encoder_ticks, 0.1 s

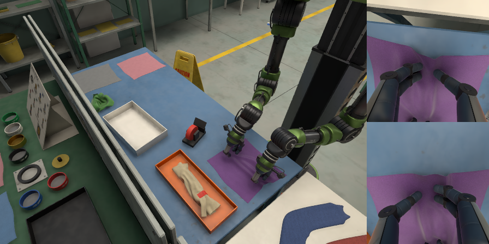R joints -24 1 108 -18 -73 -153, 496 -69 17, 0 0 -100, -100 5 0, 22, tips 0 -20 145, 12 19 146, -12 19 146. L joints -18 0 109 -11 -71 -163, 504 108 17, 0 0 -100, 100 -2 0, 21, tips 0 20 145, 12 -18 146, -12 -18 146. Torso joints 598. Base. Camera 1076 342 944, -40 -57 -72, -79 61 -3
1771,2055,3280,1843,1219,306,22,0,-20,145,12,19,146,-12,19,146,1848,2043,3293,1921,1245,188,21,0,20,145,12,-18,146,-12,-18,146,598,0,0,2048

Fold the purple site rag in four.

1771,2055,3276,1843,1220,306,0,0,-5,139,12,7,142,-12,7,142,1848,2042,3290,1921,1248,189,0,0,4,139,12,-8,142,-12,-7,143,597,0,0,2048
